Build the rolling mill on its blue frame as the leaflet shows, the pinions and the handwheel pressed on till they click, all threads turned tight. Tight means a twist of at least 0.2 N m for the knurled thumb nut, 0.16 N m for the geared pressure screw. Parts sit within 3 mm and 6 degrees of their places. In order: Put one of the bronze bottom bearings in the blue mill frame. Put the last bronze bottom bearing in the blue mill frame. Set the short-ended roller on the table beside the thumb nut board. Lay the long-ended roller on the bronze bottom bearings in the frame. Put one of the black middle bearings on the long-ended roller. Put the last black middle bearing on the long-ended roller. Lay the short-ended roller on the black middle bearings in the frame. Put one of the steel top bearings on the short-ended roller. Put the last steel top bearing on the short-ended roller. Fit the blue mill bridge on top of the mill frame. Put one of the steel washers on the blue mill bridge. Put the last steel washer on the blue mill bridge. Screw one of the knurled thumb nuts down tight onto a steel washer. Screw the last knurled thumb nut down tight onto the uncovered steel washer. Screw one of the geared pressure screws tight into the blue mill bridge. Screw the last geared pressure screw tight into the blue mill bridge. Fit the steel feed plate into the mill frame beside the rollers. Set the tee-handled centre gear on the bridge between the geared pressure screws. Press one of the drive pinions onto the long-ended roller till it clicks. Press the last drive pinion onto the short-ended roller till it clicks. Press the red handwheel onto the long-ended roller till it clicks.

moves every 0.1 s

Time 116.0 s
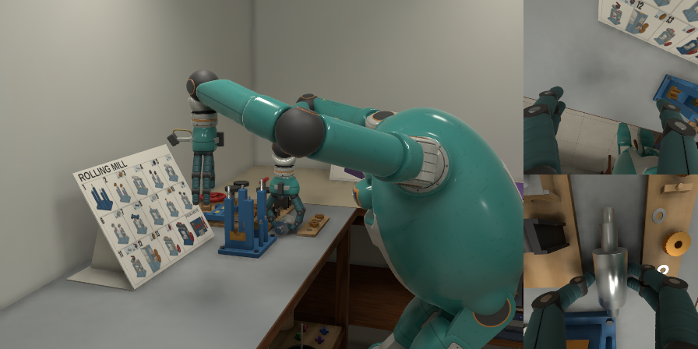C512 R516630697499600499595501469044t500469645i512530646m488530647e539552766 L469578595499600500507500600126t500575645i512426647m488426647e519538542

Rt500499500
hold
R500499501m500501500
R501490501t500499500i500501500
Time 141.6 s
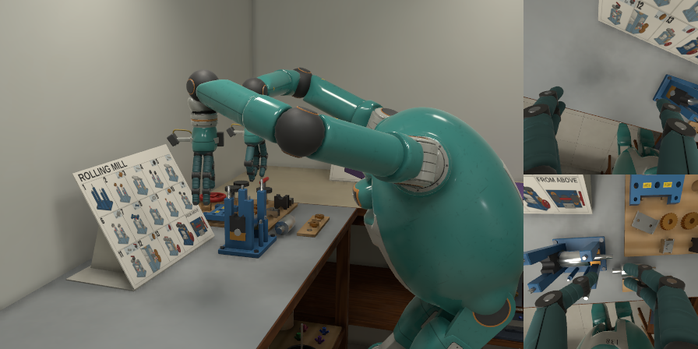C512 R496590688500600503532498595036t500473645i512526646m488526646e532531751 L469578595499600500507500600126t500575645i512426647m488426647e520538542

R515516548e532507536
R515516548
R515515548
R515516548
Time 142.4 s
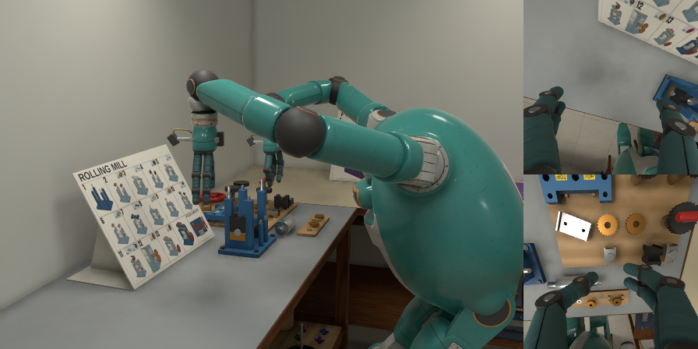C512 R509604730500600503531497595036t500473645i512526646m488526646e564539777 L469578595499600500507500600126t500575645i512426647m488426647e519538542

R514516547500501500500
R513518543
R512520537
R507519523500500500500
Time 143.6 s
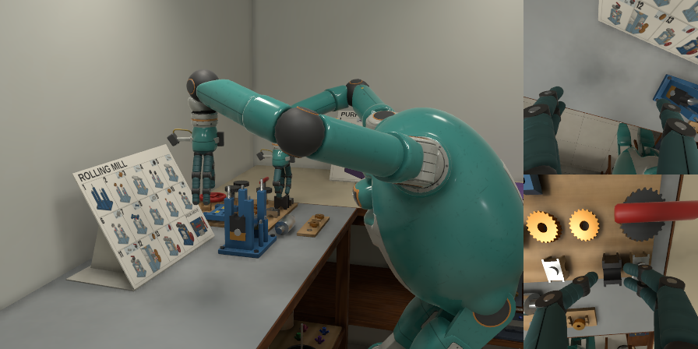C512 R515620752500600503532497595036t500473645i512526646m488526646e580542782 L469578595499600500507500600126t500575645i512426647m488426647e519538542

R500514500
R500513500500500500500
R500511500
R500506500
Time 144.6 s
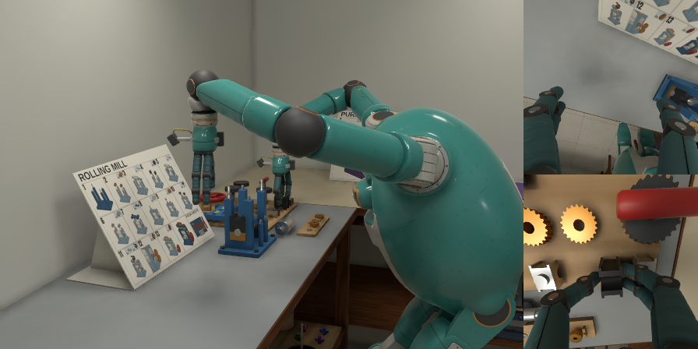C512 R515625752500600503533497594025t500479645i512521646m488521647e578543782 L469578595499600500507500600126t500575645i512426647m488426647e519538542

Rt500522490i500483494m500482493
Rt500524489i500481493m500481493
Ri500481493m500481493
hold
hold
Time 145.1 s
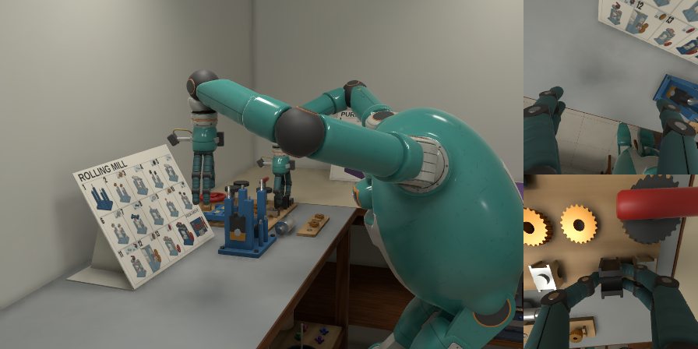C512 R515625752500600503533497594022t500480644i512520646m488520645e578543782 L469578595499600500507500600126t500575645i512426647m488426647e519538542

R500491499
R499480496
R495473485
R491471473
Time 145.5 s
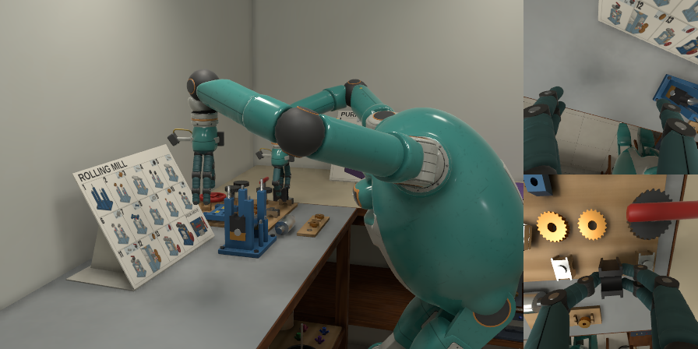C512 R514616747500600503533497594022t500481644i512520646m488520645e578542781 L470578595499600500507500600126t500575645i512426647m488426647e519538542

R488472463e475494494
R487473458e468493491
R486474457e465492488
R487475457e465491486
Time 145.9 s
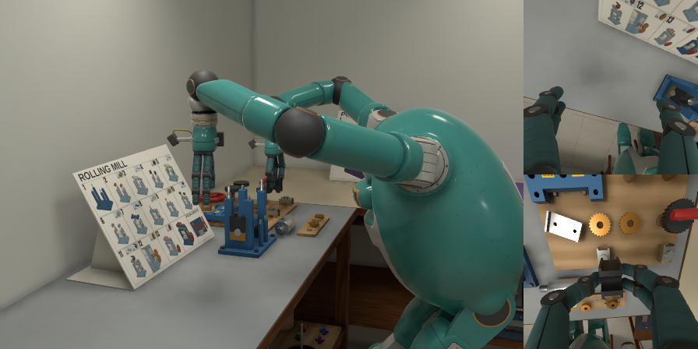C512 R508604729500600503533497594022t500481644i512520646m488520645e565539778 L469578595499600500507500600126t500575645i512426647m488426647e519538542

R486474457499499500500
R486475457
R487476457
R486475456
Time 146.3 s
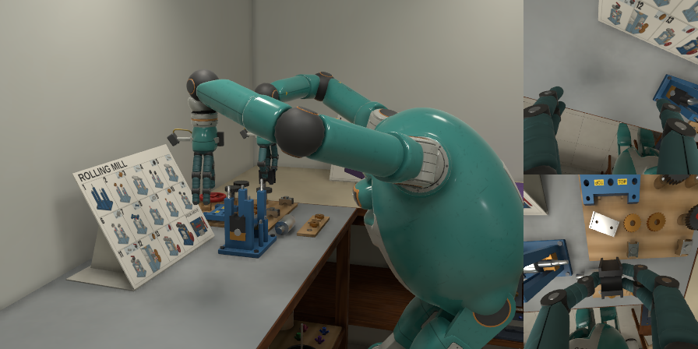C512 R503593710500600502532498595022t500481644i512520646m488520645e550535769 L469578595499600500507500600126t500575645i512426647m488426647e519538542

R486474456e467485470
R487475457e470484468
R487475457e472486467
R486475457e474487465
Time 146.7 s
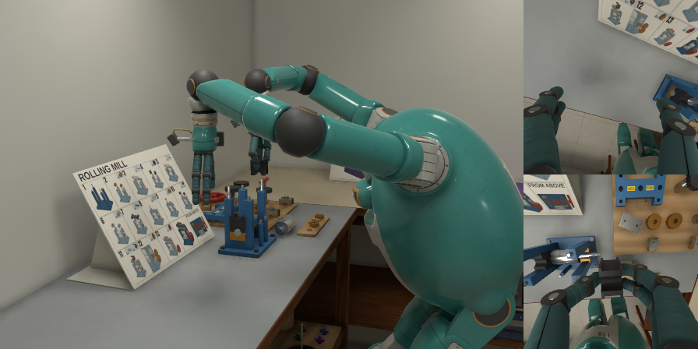C512 R497582690500600502532498595022t500481644i512520646m488520645e536529755 L469578595499600500507500600126t500575645i512426647m488426647e519538542

R486477456e476487462
R487484458500499500500e479490463
R492507473
R497529488
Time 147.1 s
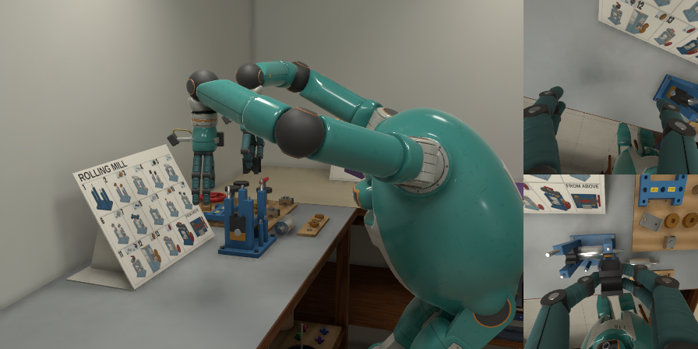C512 R493580675501600503531497595022t500481644i512520646m488520645e527525740 L469578595499600500507500600126t500575645i512426647m488426647e519538542

R499531498
R500521500
R500510500
R500503500
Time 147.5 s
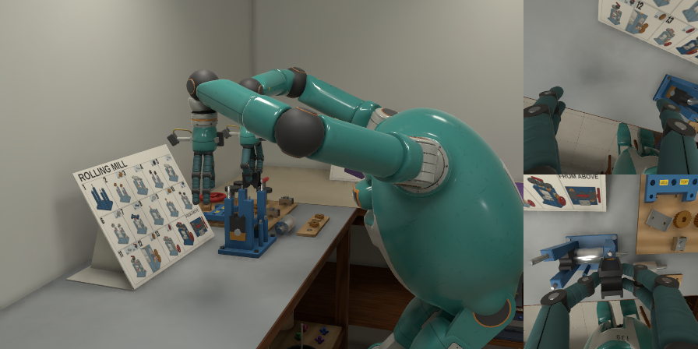C512 R493588675500600502531498595022t500481644i512520646m488520645e525529741 L469578595499600500507500600126t500575645i512426647m488426647e519538542

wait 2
R500501500
R501503499501501502500
R502504499
R501504499501501501500
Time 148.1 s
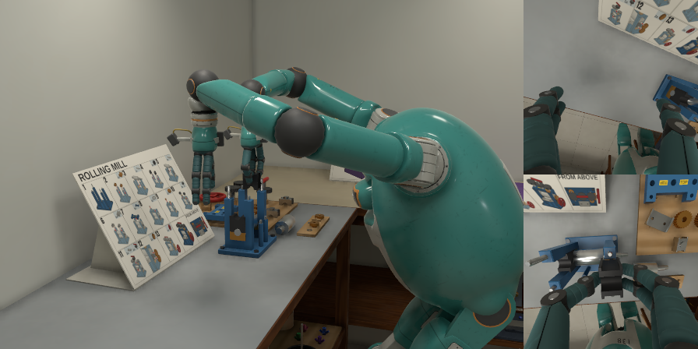C512 R493589675499600503532498595022t500481644i512520646m488520645e525529741 L469578595499600500507500600126t500575645i512426647m488426647e519538542

R500504500
R500504500
R500504500
R500504500
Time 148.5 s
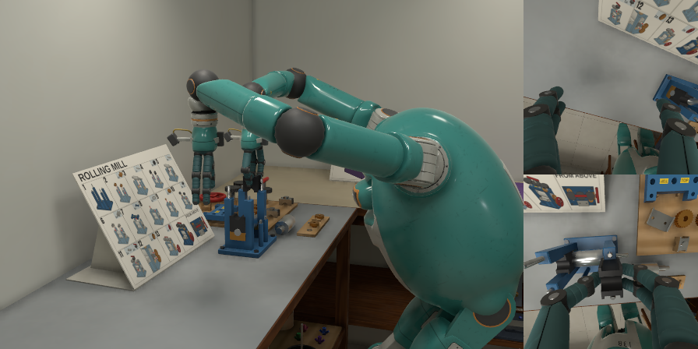C512 R493591675498600504533497594022t500481644i512520646m488520645e525530740 L469578595499600500507500600126t500575645i512426647m488426647e519538542

R500503500
Ri500481492m500482494
hold
hold
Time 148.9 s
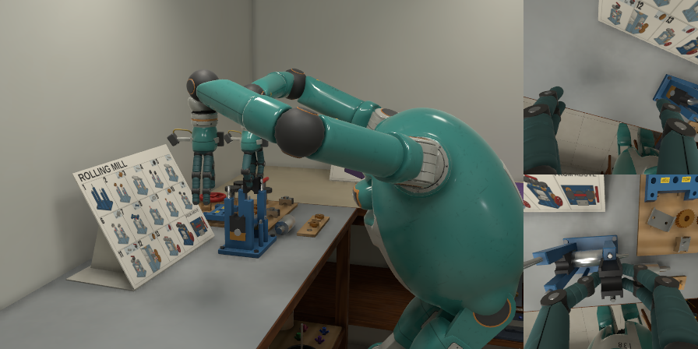C512 R493592675498600504533497594022t500481644i512519646m488520646e524531740 L469578595499600500507500600126t500575645i512426647m488426647e519538542

R500508500
R500517499
R500522499
R500523499
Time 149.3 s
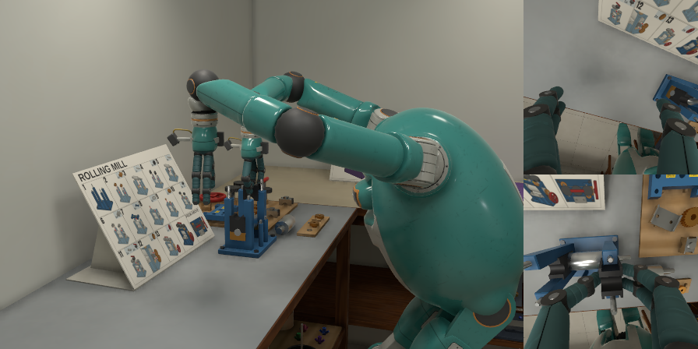C512 R493598675498600504533497594022t500481644i512519645m488520646e523533741 L469578595499600500507500600126t500575645i512426647m488426647e519538542

R500524499e497508501
R500524499e497506499
R500521499e496508498
R500517499
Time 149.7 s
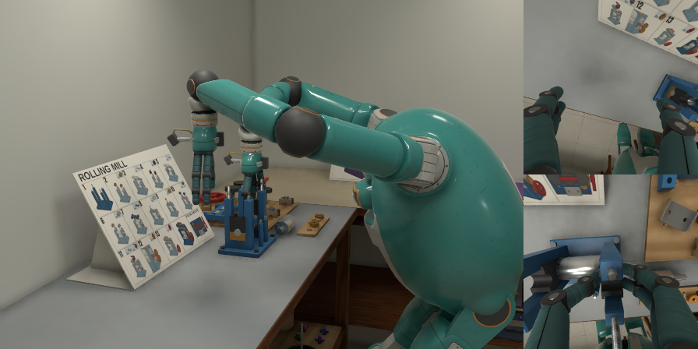C512 R493608675499600504533497594022t500481644i512520645m488520646e522537740 L469578595499600500507500600126t500575645i512426647m488426647e519538542

R500508499
R500503499
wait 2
Rt500512496i500490497m500490497
Rt500501500i500499500m500499500
Rt500498500i500501500m500501500
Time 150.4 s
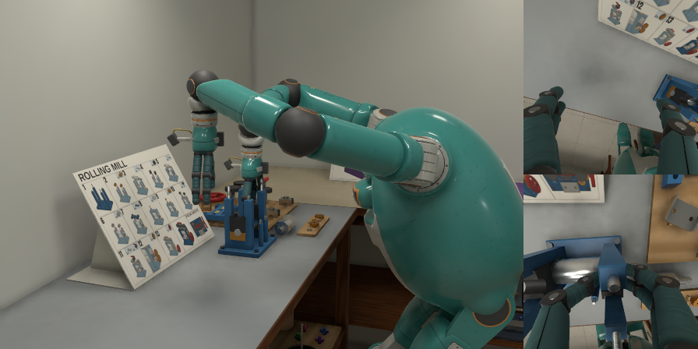C512 R493611675498600504533497594023t500480644i512520646m488521646e521538740 L469578595499600500507500600126t500575645i512426647m488426647e520538542

Rt500497500i500502500m500502500
Rt500497500i500503500m500503500
hold
hold
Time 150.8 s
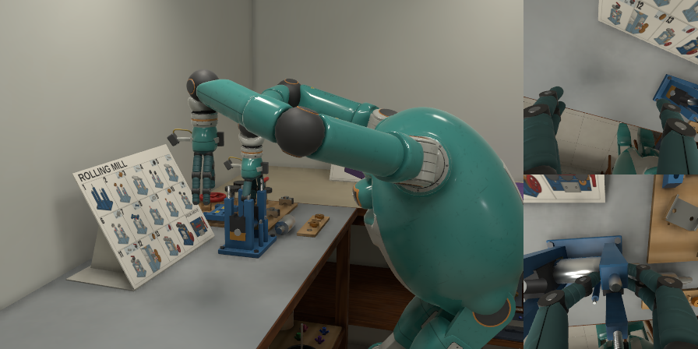C512 R493611675498600504533497595030t500477645i512524646m488524646e521538740 L469578595499600500507500600126t500575645i512426647m488426647e519538542

Rt500499500
R500495500t500498500i500501500m500501500
R500486500t500497501
R500473501i500501500m500501500
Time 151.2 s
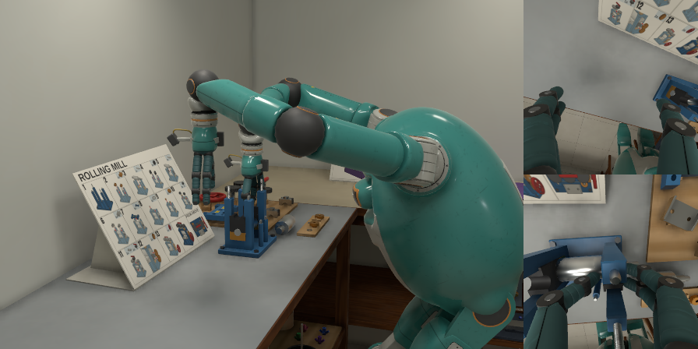C512 R493608674498600503533497595033t500475645i512525646m488525646e522537740 L469578595499600500507500600126t500575645i512426647m488426647e520538542

R500461501t500498501m500501500
R501454501500494500500t500491500i500509500m500509500
R502453502500484499500t500491500
R506460506500476499500e510486505
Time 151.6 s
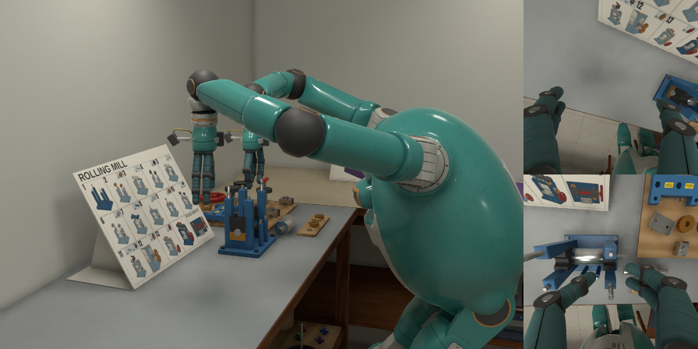C512 R493589675498600503522497598045t500468646i512530646m488531647e525530741 L469578595499600500507500600126t500575645i512426647m488426647e520538542

R512474512500471499500e513490512
R517489516499469498500
R519502517499468498500
R522514520500468498500
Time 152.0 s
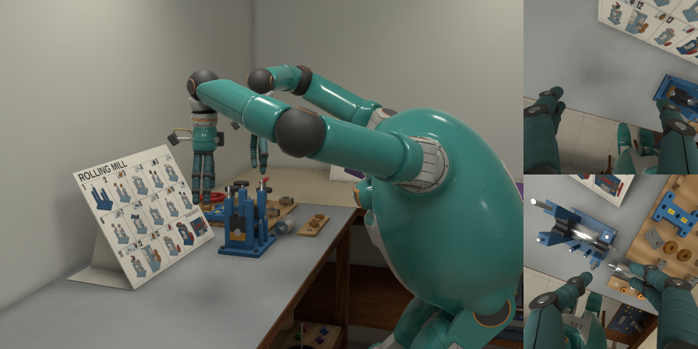C512 R500583681498600502476498597052t500465645i512534646m488534647e530529748 L469578595499600500507500600126t500575645i512426647m488426647e519538542

R526524523500469499500
R526529524499469499500e519514527
R523530521499468499500e518514524
R519534517500469499500e513516519
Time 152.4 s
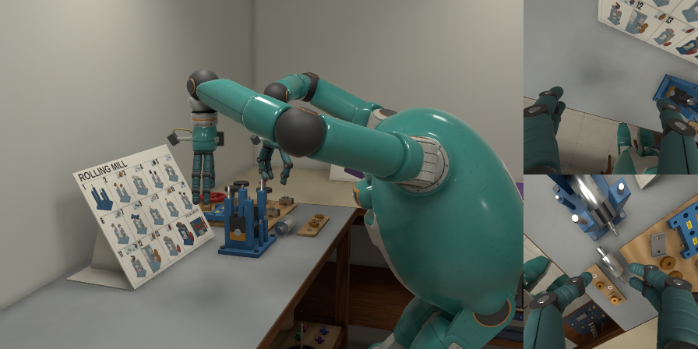C512 R511594691498600501433499575052t500465645i512534646m488534647e538535760 L469578595499600500507500600126t500575645i512426647m488426647e519538542

R516541515500471499500e511517516
R513544512499473499500
R509544507499475499500
R504537503499481499500
